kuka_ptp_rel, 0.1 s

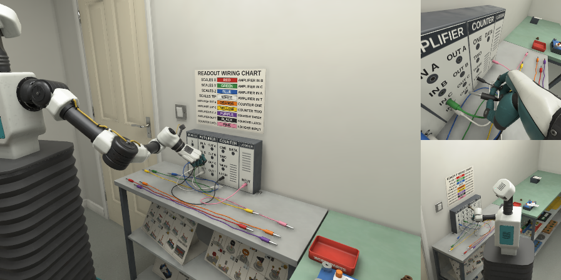R joints -10 52 94 6 -74 127, 387 -623 124, 46 -11 -88, -24 -97 -1, 2, tips 18 35 106, 19 58 108, 7 45 63, -10 43 56, -22 42 51. Torso joints 421. Base. Camera -756 -966 595, 93 23 -28, 23 -97 -2

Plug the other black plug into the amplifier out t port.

PTP_REL {A1 4.17, A2 -4.05, A3 -6.44, A4 -3.77, A5 1.95, A6 -1.39}
GRIP(0.5)
